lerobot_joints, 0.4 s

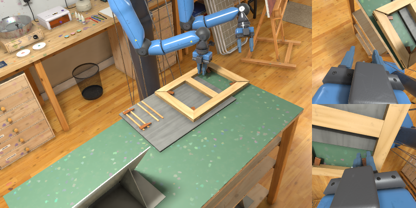R joints -48 10 98 -2 -109 114, 357 82 53, 0 -4 -100, -91 -40 2, 17. L joints 44 -5 115 38 -99 -70, 419 355 95, 50 -35 -79, -58 -82 0, 55. Torso joints 722. Base. Camera 1387 -829 1028, -66 38 -65, 58 81 -11
{"right_j1.pos": -47.9, "right_j2.pos": 10.0, "right_j3.pos": 97.7, "right_j4.pos": -1.7, "right_j5.pos": -109.4, "right_j6.pos": 113.5, "right_grip.pos": 18, "left_j1.pos": 43.8, "left_j2.pos": -5.4, "left_j3.pos": 114.7, "left_j4.pos": 37.6, "left_j5.pos": -98.7, "left_j6.pos": -69.7, "left_grip.pos": 58, "t1.pos": 721.7, "forward.pos": 0.0, "left.pos": 0.0, "turn_left.pos": 0.0}

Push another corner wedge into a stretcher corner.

{"right_j1.pos": -49.3, "right_j2.pos": 10.0, "right_j3.pos": 94.6, "right_j4.pos": -1.5, "right_j5.pos": -105.9, "right_j6.pos": 114.0, "right_grip.pos": 8, "left_j1.pos": 43.9, "left_j2.pos": -5.4, "left_j3.pos": 114.7, "left_j4.pos": 37.6, "left_j5.pos": -98.7, "left_j6.pos": -69.8, "left_grip.pos": 58, "t1.pos": 721.8, "forward.pos": 0.0, "left.pos": 0.0, "turn_left.pos": 0.0}
